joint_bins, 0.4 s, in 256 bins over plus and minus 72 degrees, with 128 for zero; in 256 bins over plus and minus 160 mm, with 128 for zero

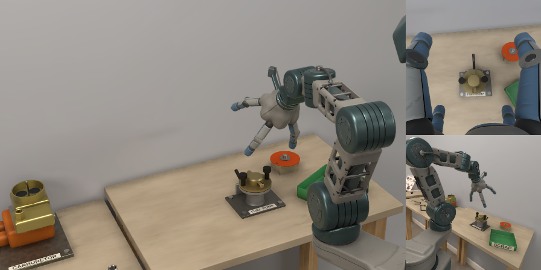R joints 0 30 -30 130 -9 38 140, 571 -143 271, 62 -22 -75, -76 -38 -52, 160, tips 0 -93 158, 93 0 158, 0 93 158, -93 0 158. Torso joints 590. Base. Camera -461 1125 1142, 62 -62 -48, -72 -69 -4

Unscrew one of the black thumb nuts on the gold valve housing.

128 129 131 129 123 127 135 255 128 128 128 128 128 128 128 128 128 128 128 128 128 128 128 128
